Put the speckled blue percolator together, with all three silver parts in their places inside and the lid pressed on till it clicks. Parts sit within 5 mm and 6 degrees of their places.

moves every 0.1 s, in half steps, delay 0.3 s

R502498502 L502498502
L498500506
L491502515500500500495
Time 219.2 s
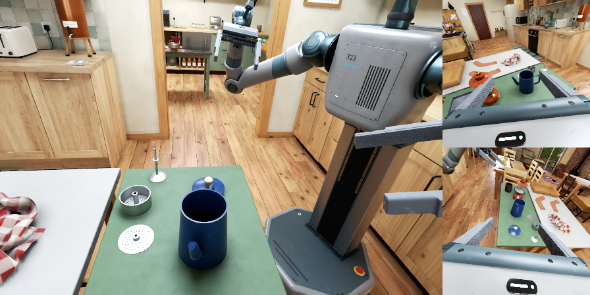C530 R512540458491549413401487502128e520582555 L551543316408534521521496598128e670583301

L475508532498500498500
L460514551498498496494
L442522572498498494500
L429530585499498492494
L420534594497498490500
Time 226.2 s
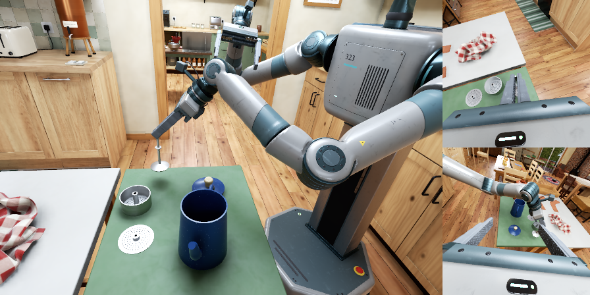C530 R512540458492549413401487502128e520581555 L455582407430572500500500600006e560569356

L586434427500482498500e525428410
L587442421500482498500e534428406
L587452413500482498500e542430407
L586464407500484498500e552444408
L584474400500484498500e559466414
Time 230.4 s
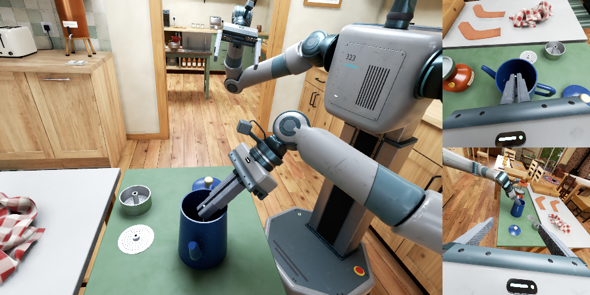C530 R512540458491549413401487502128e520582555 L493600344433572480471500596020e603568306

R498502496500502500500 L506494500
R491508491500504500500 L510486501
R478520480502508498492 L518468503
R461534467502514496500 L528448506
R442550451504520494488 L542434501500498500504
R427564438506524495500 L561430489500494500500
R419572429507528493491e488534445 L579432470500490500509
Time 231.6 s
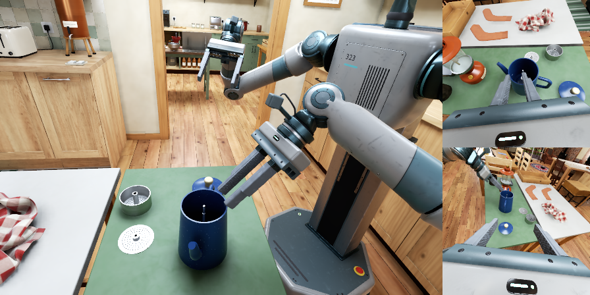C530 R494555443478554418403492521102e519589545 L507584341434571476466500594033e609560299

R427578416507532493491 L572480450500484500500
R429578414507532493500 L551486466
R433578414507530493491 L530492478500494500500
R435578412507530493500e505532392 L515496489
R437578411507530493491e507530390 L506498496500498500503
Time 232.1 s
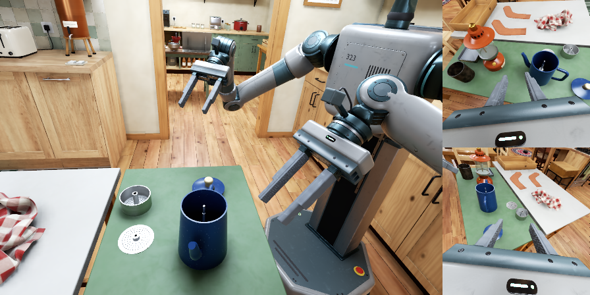C530 R476573425464559428409497542075e516597527 L528578327437571467454500589048e627555292

R441578409506532495500
R443578409506532495491 L502498502
R447576407506530495500
R451572410506528495494e504498400
R458566418504526494500e488480421
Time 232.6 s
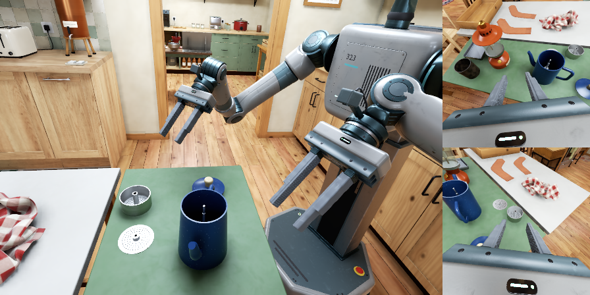C530 R460592404452566442422499563048e517604500 L531577324438571466451500587051e631554290

R467550435504522494500e480470446
R477536456502516496500e479472466
R486520475e485480481
R495508490500504500500
R498500498500502500497
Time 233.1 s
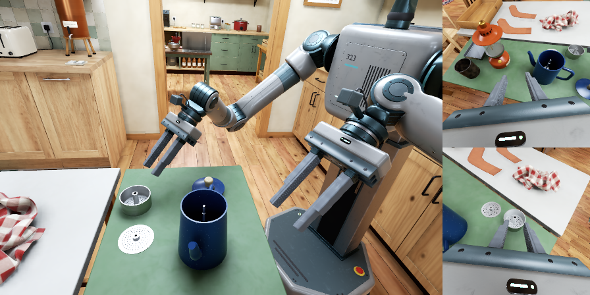C530 R451606387446570454435500576042e516602486 L531577324438571466451500587051e630554290

R500496500500500500497
R500498502
hold
hold
hold
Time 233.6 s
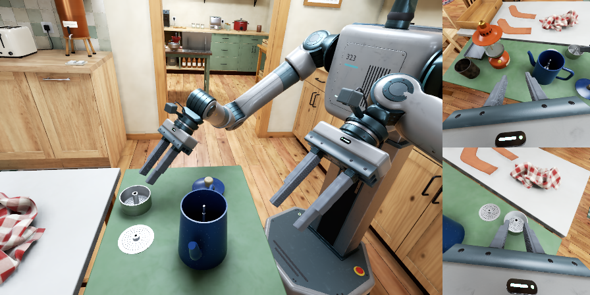C530 R449609383445571457438500579039e514599483 L531577324438571466451500587051e630554290

hold
hold
R502496504 L500498504
L500498506
R502496504
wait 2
R496502498e496494500
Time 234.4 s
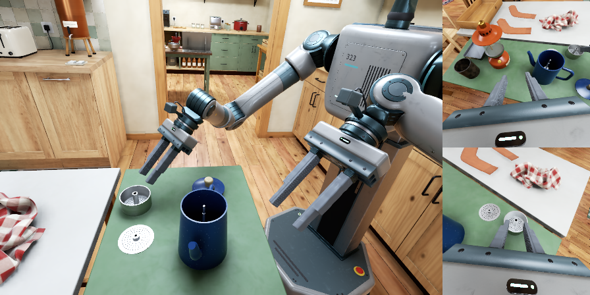C530 R449609384445571457438500578039e514599484 L531577324438571466451500587051e630554291

R491510493498500500496e490488501
R479524486e484482503
R472536480500500500496e480476498
R468540475e485480489
R470536477
R477530482
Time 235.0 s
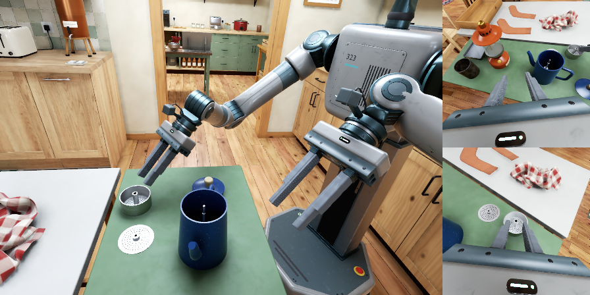C530 R447611382445571456438500579033e512597484 L531577324438571466451500587051e630554291

R485522489
hold
hold
hold
R502498502500500500467
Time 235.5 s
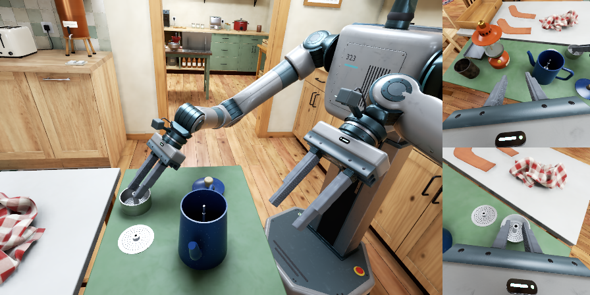C530 R441619377445571457438500578033e511595481 L531577324438571466451500587051e630554291

hold
hold
R500498502
hold
hold
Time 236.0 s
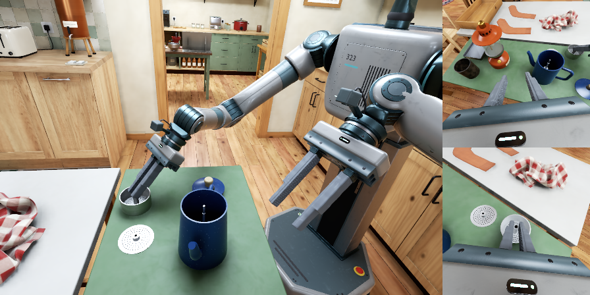C530 R441619377445571457438500578014e511595481 L531577324438571466451500587051e630554291

R502488502
R504476500498498500500
R510452499498494500500
R518432497500490500500
R537410493500486500500
R555402490500484500500
R573400486500482500500
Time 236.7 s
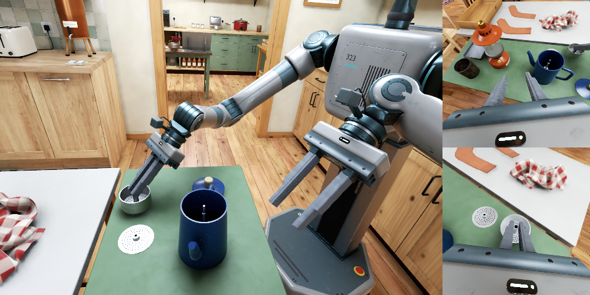C530 R441616377445571456437500578014e510594482 L531577324438571466451500587051e630554291

R586406483500482500500
R596412480500482500500
R600420476500482498500
R605428470500482498500
R603434464500482498500
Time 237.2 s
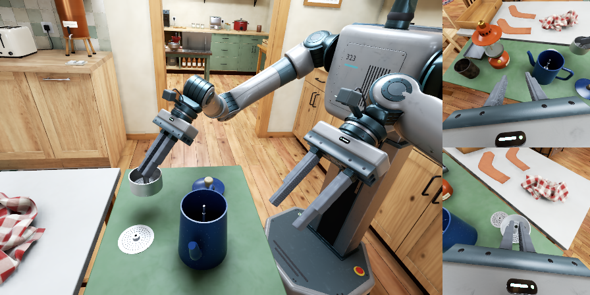C530 R455594374451571449428500569014e505587480 L531577324438571466451500587051e630554291

R594450459500482500500
R578464456500484500500
R555480462500488500500
R534490471
R517496485
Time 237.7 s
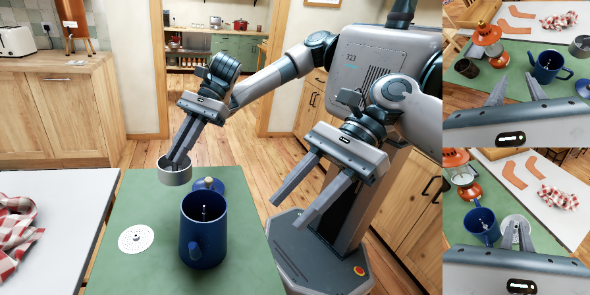C530 R477580366459571443419500559014e505583472 L531577324438571466451500587051e630554291

R506498495498498500500
hold
hold
hold
hold
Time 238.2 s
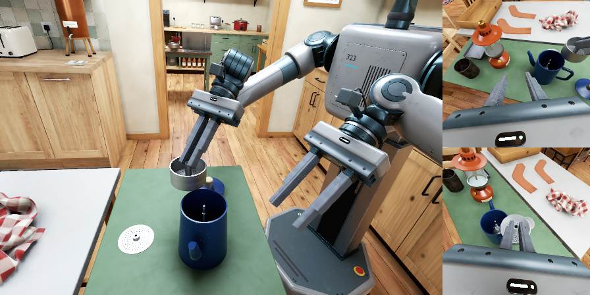C530 R483579361461571441417500555014e506582468 L531577324438571466451500587051e630554291

hold
R506498496
R513498485
R527498464
R536498447e510486451
R545500433e506474446
R546502431e510474445
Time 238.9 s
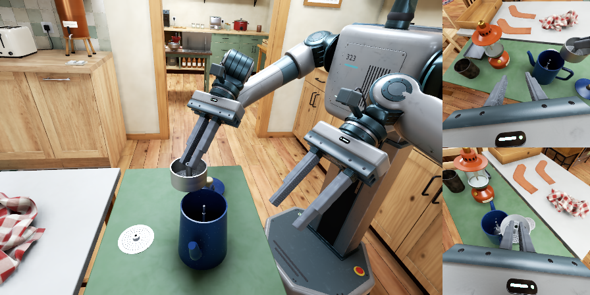C530 R484579359462571441416500555014e506582465 L531577324438571466451500587051e630554291

R539504445
R527510464
R515516483
R506520495
R502526500
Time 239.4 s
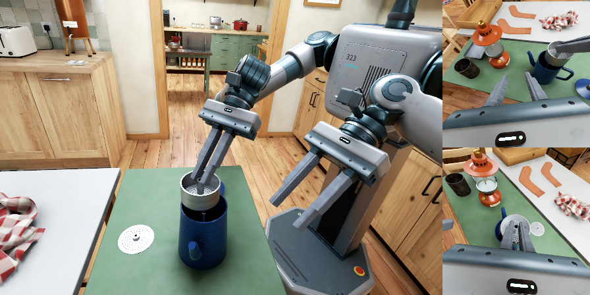C530 R492580345461571441416500555014e509578455 L531577324438571466451500587051e630554291

R502532502
R502544502
R502554504
R500558504
R500556504
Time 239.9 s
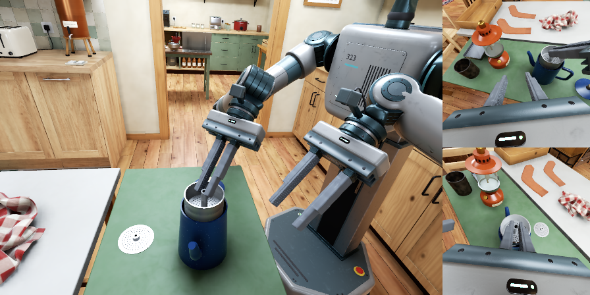C530 R494586343461571441416500555014e511582456 L531577324438571466451500587051e630554291

R500544504
R502530502
R502514502
hold
hold
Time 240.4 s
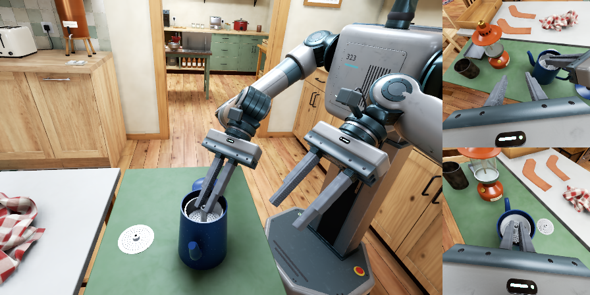C530 R493597344461571441416500555014e513587459 L531577324438571466451500587051e630554291

hold
R500498504500500500511
hold
hold
R502498502
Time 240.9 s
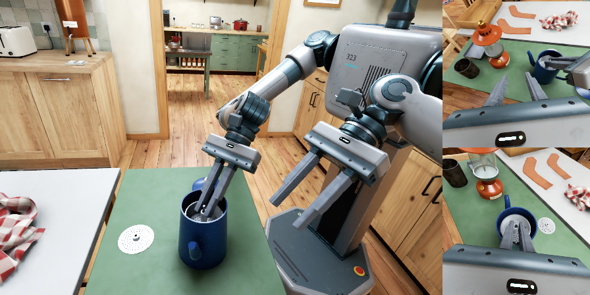C530 R493599343461571441416500555015e513588460 L531577324438571466451500587051e630554291

R502496502
R505488506
R507476513
R512454523
R519436536500502500504 L500498504
R523428562500504500500e468468522 L490498505500498500500
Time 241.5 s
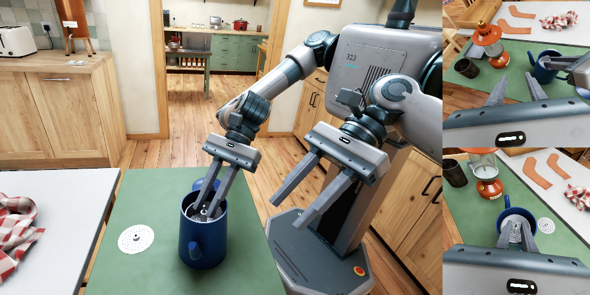C530 R494598344461571441416500555025e513588460 L531577324438571466451500587051e630554291

R521434588502506498505e454458546 L475500506500496500500
R515456614502508498500e444452578 L447504510500492500500
R510480625502510498507e450464592 L423506514498490500500
R507514631502512498500e457474609 L396510520498486500500
R508540627504512496506e473496610 L380512522500484500500
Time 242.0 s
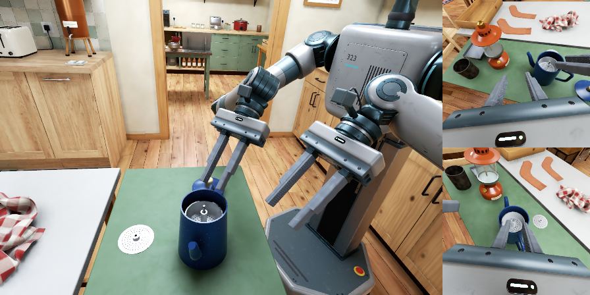C530 R498585358460571442418500558034e506581467 L527577325439571465449499586051e625555292

R506560621504514496500 L373514528500482500500e371502562
R507574615504514496506 L371514532500482500497e372476564
R505582609502514498500 L372512540498482502500e376458566
R506586603502512498504 L374512544500482502500e380454575
R507580591502510498500 L377512552500482502500e381452585
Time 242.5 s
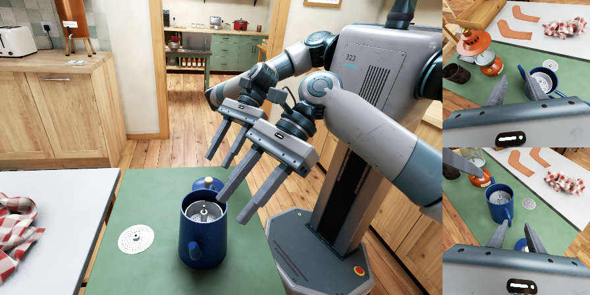C530 R499593385455573448424500565053e501582490 L501581329445572457439500579048e599556303

R506570577504510498500 L381512559500482502500e384454595
R506552555 L388516569500482502500e389468607
R505534535502504498500 L396524576500482502500e394468618
R503518518 L408544577500480502500e406488625
R503506508500502500500 L420564570500478502497
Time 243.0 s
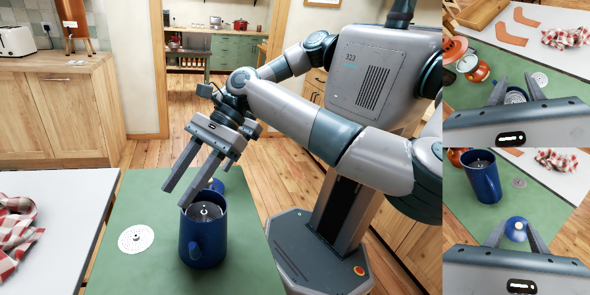C530 R500608402452574452429500571057e506589507 L477584339450571450430500571048e578547317

R502500502 L437592557500478500500e434526625
L457610541500478500500e451534612
L474614524500482502500
L489604513502484502500
L498580506502490502500
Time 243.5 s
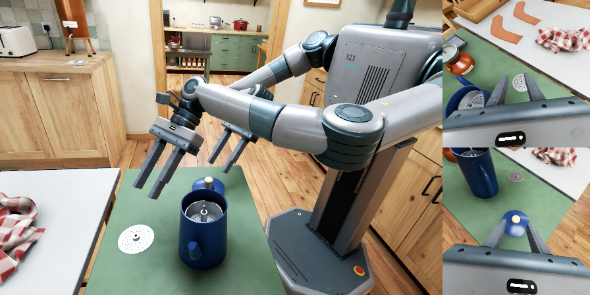C530 R500612406452574453430500572057e508591512 L457600355461571442418501557045e556547349

L502554502500494502500
L504528500
L504510500
hold
hold
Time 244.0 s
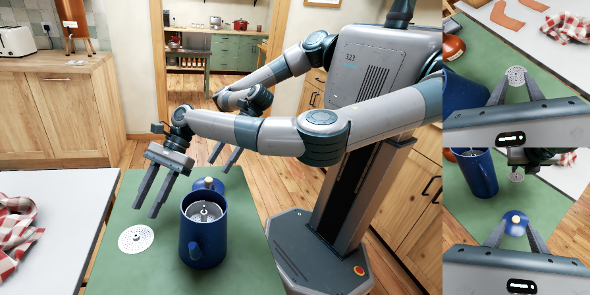C530 R500612406452574453430500572057e508591512 L455617357465571439414500550045e554555359

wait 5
R504498496 L504498496
hold
hold
hold
hold
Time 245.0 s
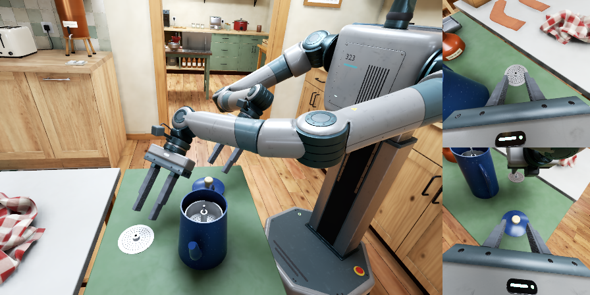C530 R501612405452574453430500572057e508591512 L455617357465571439414500550045e554555359

L500502494
L497510488500500500494e495496510
L492524473
L487534465502500500492
L485540461
L485540463
L490532471
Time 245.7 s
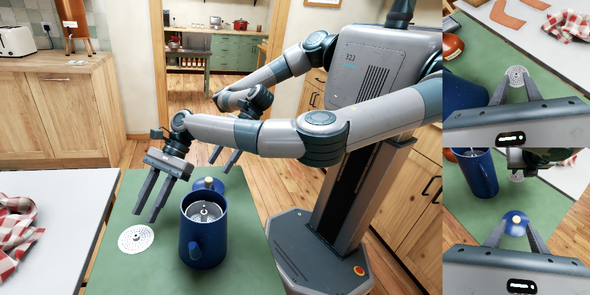C530 R501612405452574453430500572057e508591512 L454620354465571439414500550037e554555360

L494520479
L497510490
hold
hold
hold
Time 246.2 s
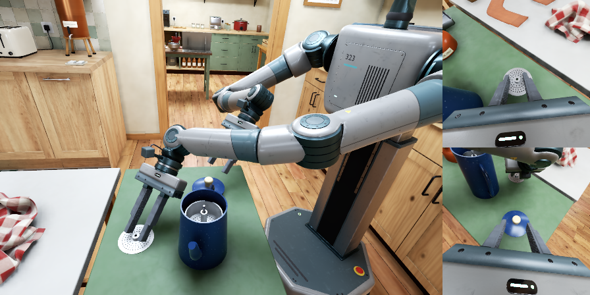C530 R501612405452574453430500572057e508591512 L451628347465572440414500550037e554559363

L504496498500500500463
hold
hold
hold
L504498500
hold
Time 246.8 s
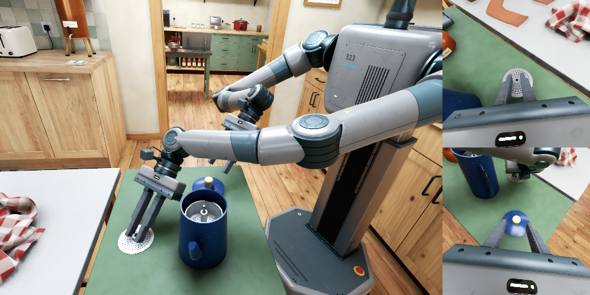C530 R501612405452574453430500572057e508591512 L450628347465571440414500550017e554559363

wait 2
L504486500500502500500
L504470500500506500500
L504442500500512500500
L504416504500518500500
L507390509500524500500
L513376515500530500500
L522368522500532500500
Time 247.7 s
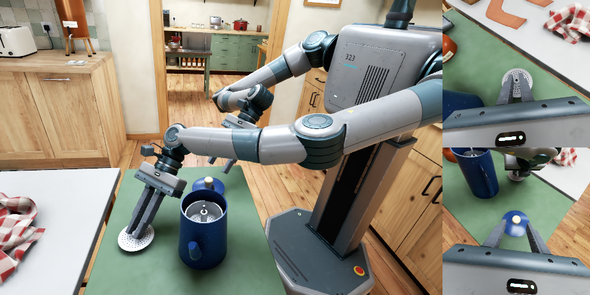C530 R500612405452574453430500572057e508591512 L450622347462571441416500554017e555554356

L534368531500534500500
L549376540500534500500
L565390545500536500500
L589418545502538498500
L611448537502538498500
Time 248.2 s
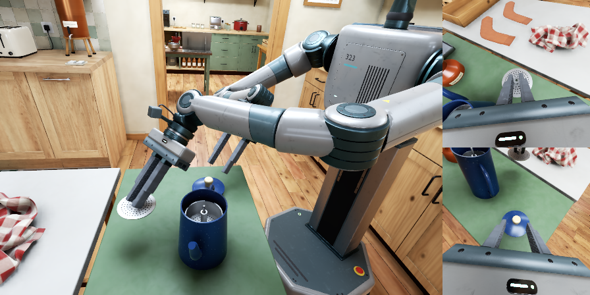C530 R501612405452574453430500572057e508591512 L454595352449571451431500572017e561540337

L626482526500538498500e584488400
L631506517500538500500e592502403
L622522510500534498500e589512415
L606530505502528498500e580520432
L578528502500520498500
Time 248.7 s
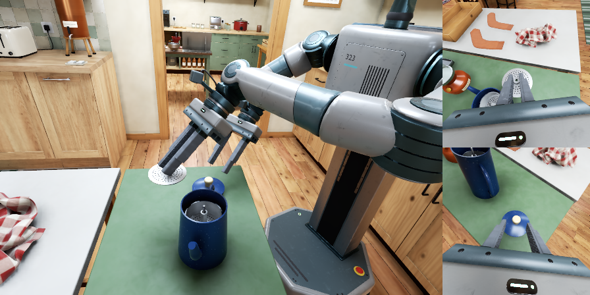C530 R501612405452574453430500572057e508591512 L475582360437571467454500589017e577534317

L554522500500514498500
L530512500
hold
L504500502
hold
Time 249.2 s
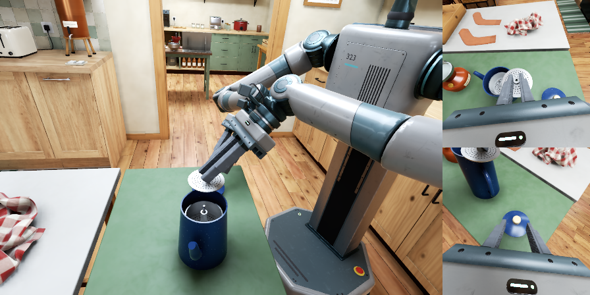C530 R501612405452574453430500572057e508591512 L494587360433571479470500595017e590537306

hold
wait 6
R498504496 L499498492
R493512491500500500494 L498498480
R483526483 L496498455
R476536474500500500491 L493498435
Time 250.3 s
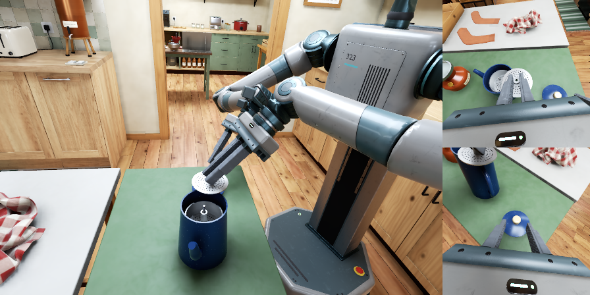C530 R501612405452574453430500572057e508591512 L495588360433571479471500596017e590537306

R472540472 L494500427
R474540474 L494502431e538494475
R480532480 L496506452e523498486
R487522487 L498510472
R493510493 L501514490
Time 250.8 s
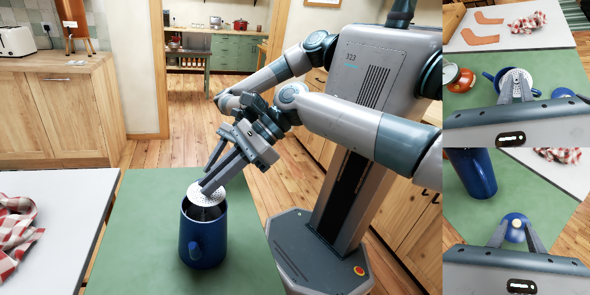C530 R495620400452574454431500572048e509594510 L493588348433571480471500596017e597537301

R500504498500500500460 L502518498
R502500500500500500460 L502520500
R502498502500500500460 L502522502
R502498500500500500490 L502526502
R502498502500500500490 L502524502
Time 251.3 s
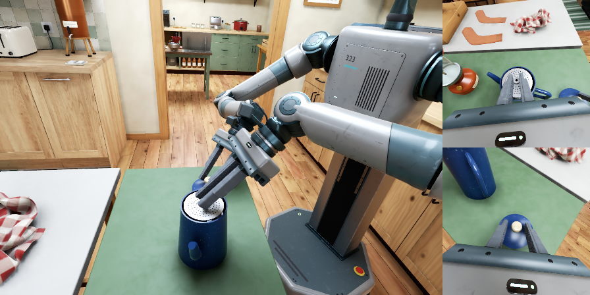C530 R493623398452574454431500572029e510595510 L492592344433571479471500596017e599538300

R502498500500500500490
hold
L502500502
hold
hold
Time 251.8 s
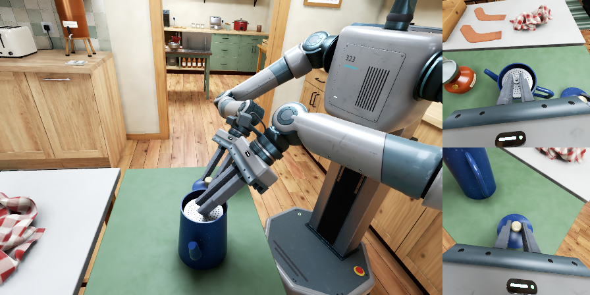C530 R493623398452574453431500572028e510595510 L492596344433571479471500596017e599541300

hold
hold
R500498502 L502498500500500500513
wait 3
R502494500 L504494502
R502484500500498502500 L508486503
R502464498500496502500e488478495 L516470503
R502442496500494500500e479466490 L524452500
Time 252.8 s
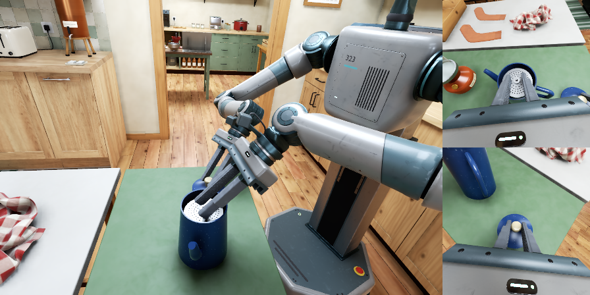C530 R493623398452574453430500572028e510595510 L492596344433571479471500596030e599541300

R503418492500494500500e469456481 L531434484500496500505
R503400484500492500500 L533420461500492500500
R504386474500490500500 L531414438500488500505
R505380464500488500500 L529414420500486500500
R504382454500488500500 L525420412500484500506
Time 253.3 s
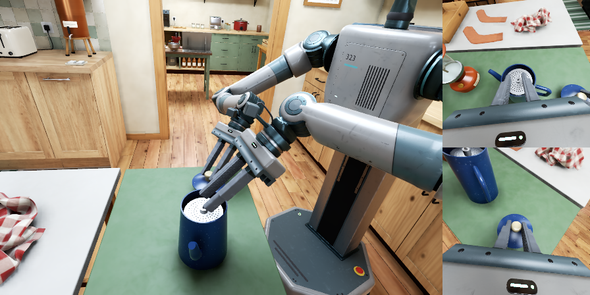C530 R493615397453574452428500570028e507590508 L496589343433571479470500595035e602537299

R502386446500488500500 L524424406500482500500e546452482
R503404438500490500500 L521430411500484502503
R501430432500490500500 L516440421500486502500
R502462422498490500500 L513454439500488500500
R501486410498490502500 L510466457
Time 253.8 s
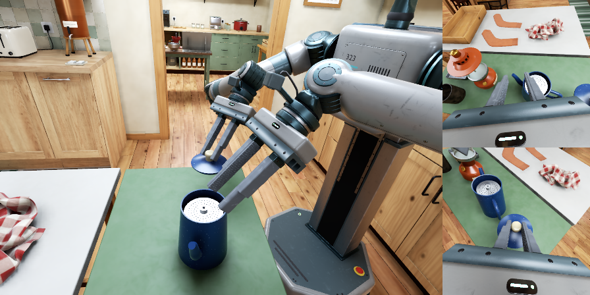C530 R494590389458574448423500564028e498577496 L501572327436571472460500592046e612527293

R502502406498490502500 L506480476
R503506408498492502500 L503490490498498500500
R504504424498494500500 L502494498
R502502446498496500500
R502500470
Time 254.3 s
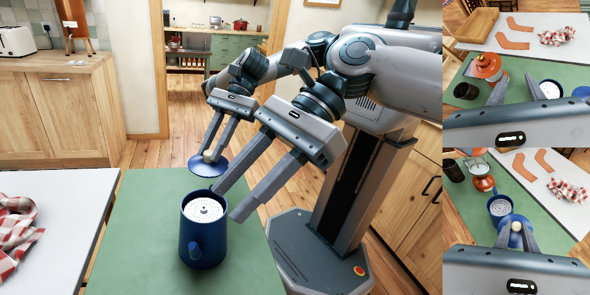C530 R494582371462575446418500558028e497571479 L504562313438571468454500589049e618522291

hold
hold
hold
hold
hold
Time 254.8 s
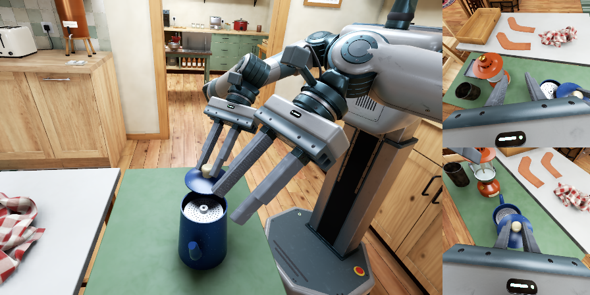C530 R494583359463574444417500555028e499570470 L504562313438571467453500588049e618522291

hold
hold
hold
hold
R500498506 L502498504
L502498506
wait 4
R500498494
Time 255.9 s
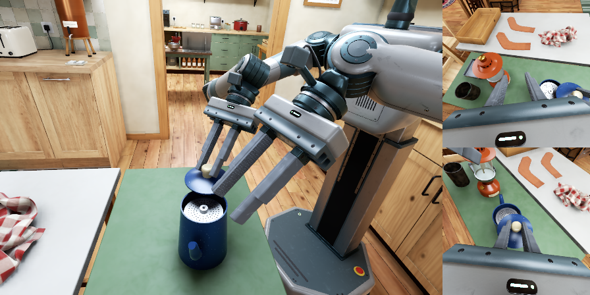C530 R494583360463574444417501555028e499570471 L504562313438571467453500588049e618522291

R499498484
R501498464
R500498448
R499500436
R499502436
R500506450
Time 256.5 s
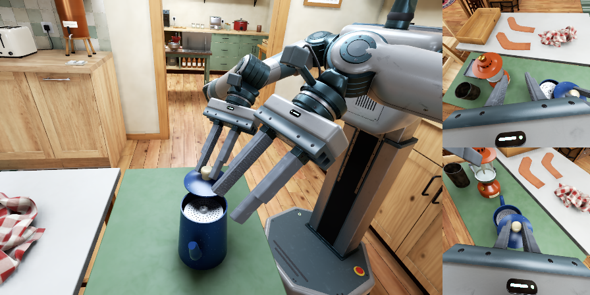C530 R494583355464574444417501555028e500570466 L504562313438571467453500588049e618522291

R500512470
R501516488
R502516498 L500496504
R502510502
hold
